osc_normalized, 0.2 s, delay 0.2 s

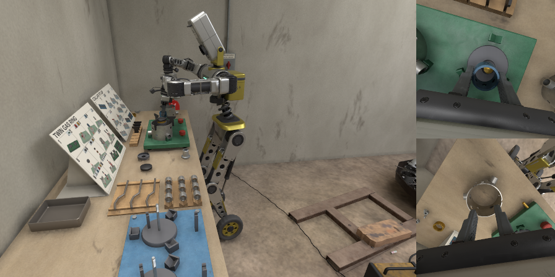R 291 -310 205, 0 0 -100, -73 69 0, 33. L 383 -35 118, 20 -3 -98, -14 -99 0, 44. Base. Camera 562 1429 571, -29 -87 -40, -95 31 1

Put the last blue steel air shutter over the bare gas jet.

[0.000, 0.000, 0.000, 0.000, 0.000, 0.000, 0.41, -0.003, -0.005, -0.050, 0.000, 0.000, 0.000, 0.37, 0.000, 0.000, 0.000]
